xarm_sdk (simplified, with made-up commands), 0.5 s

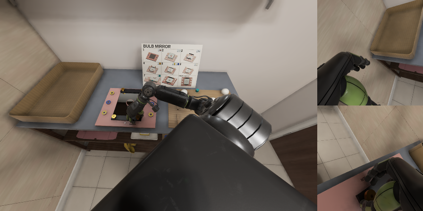R 381 -165 43, 1 0 -100, 25 97 0, 36, tips 12 19 125, 24 71 126, 6 71 125, -10 40 66, -22 39 60. L 442 273 450, 0 0 -100, -100 0 0, 96, tips 15 12 123, 21 -106 124, 4 -106 125, -13 -107 122, -28 -104 102. Base. Head -44 55. Camera 75 -50 619, 41 -40 -82, -69 -72 0
right.set_servo_cartesian([380.5, -164.7, 43.2, 179.9, 0.5, 165.3])
right.set_gripper_position(322)
right.move_thumb(12.3, 19.3, 125.0)
right.move_index(23.9, 70.8, 125.6)
right.move_middle(6.4, 70.6, 125.5)
right.move_ring(-9.9, 39.9, 65.8)
right.move_little(-21.5, 38.6, 59.9)
left.set_servo_cartesian([441.7, 272.9, 450.0, 179.8, -0.1, -90.0])
left.set_gripper_position(850)
left.move_thumb(15.1, 12.0, 123.1)
left.move_index(21.1, -105.7, 124.2)
left.move_middle(4.0, -106.2, 125.3)
left.move_ring(-12.5, -106.9, 121.5)
left.move_little(-28.1, -104.4, 102.2)
base.move(0.0, 0.0, 0.0)
head.move(-44.0, 55.1)

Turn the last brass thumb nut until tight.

right.set_servo_cartesian([402.1, -188.8, 43.6, 179.8, 0.4, 165.2])
right.set_gripper_position(286)
right.move_thumb(14.9, 23.1, 124.2)
right.move_index(24.0, 70.7, 125.7)
right.move_middle(6.3, 71.0, 125.6)
right.move_ring(-9.9, 39.8, 65.7)
right.move_little(-21.3, 38.6, 59.9)
left.set_servo_cartesian([441.7, 274.0, 449.8, 179.9, 0.0, -90.0])
base.move(-0.1, 0.3, 0.0)
head.move(-43.8, 55.0)
